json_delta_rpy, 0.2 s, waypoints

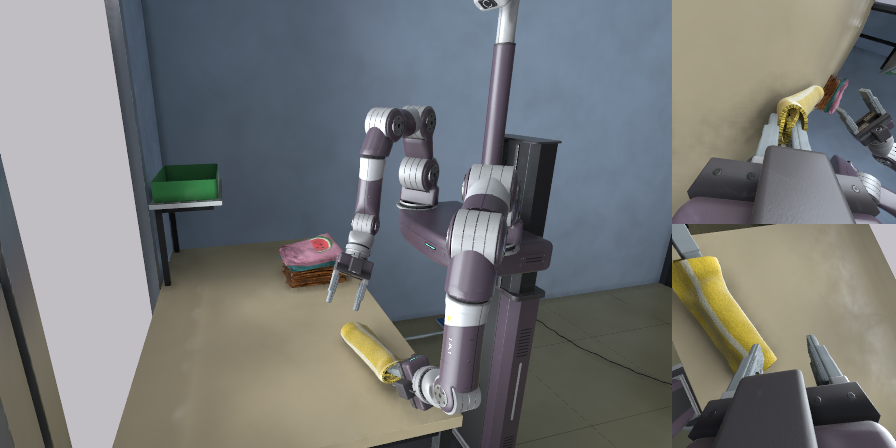R 381 49 122, 42 43 -80, 90 -27 33, 63. L 319 259 38, 10 -87 -48, 22 -45 87, 18. Base. Camera 665 966 639, -26 -92 -30, -96 28 0

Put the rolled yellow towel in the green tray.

{"right": {"position": {"x": 3.0, "y": 5.1, "z": 2.3}, "rotation": {"roll": -6.6, "pitch": -3.2, "yaw": 6.0}, "grip": 0.72}, "left": {"position": {"x": 0.1, "y": -0.1, "z": 0.0}, "rotation": {"roll": 0.1, "pitch": 0.0, "yaw": 0.0}, "grip": 0.17}, "base": {"forward": 0.0, "left": -0.1, "turn_left": 0.0}}
